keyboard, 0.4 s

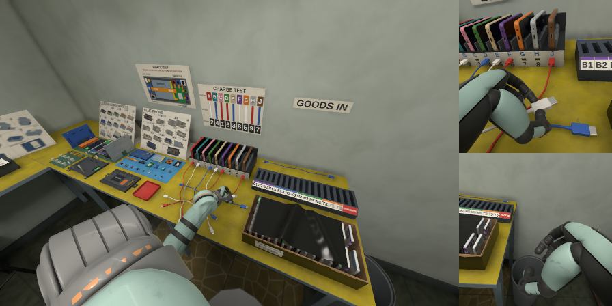R 455 447 -21, -40 82 41, 71 0 70, 14, tips 14 21 91, 14 58 92, 6 37 62. L -13 613 446, 58 81 11, 18 0 -98, 5, tips 15 -26 90, 15 -51 91, 6 -37 53. Base. Head 43 35. Camera 1461, -2 61 79, 100 4 0

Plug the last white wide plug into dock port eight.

L> f6 w47 i1 q16 l1 x5 thumb 2 -7 -4 index 2 7 -5
